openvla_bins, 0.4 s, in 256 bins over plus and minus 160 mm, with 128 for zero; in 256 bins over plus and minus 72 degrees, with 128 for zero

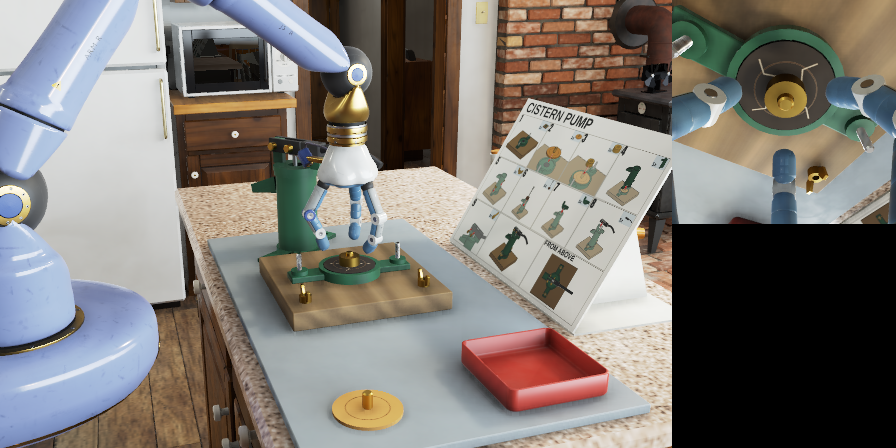R 20 22 1159, 2 95 30, 96 -10 27, 61, tips 0 -39 147, 33 19 147, -33 20 147. Base. Camera 1377, -2 -95 -30

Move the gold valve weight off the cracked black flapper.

129 143 134 128 128 128 65 128 139 128 119 122 128 138 123 128 128 128 128
